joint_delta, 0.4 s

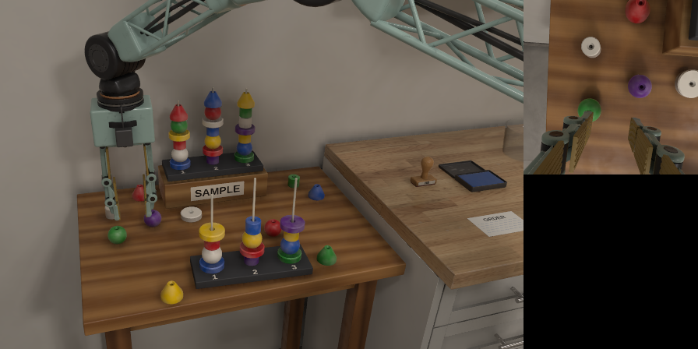R joints -40 68 54 0 59 44, 823 662 95, -2 -2 -100, -7 -100 2, 54. Torso joints 253. Base. Camera -197 729 720, 83 -30 -47, -31 -95 5

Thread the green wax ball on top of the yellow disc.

R488540438503508510500 B500500500
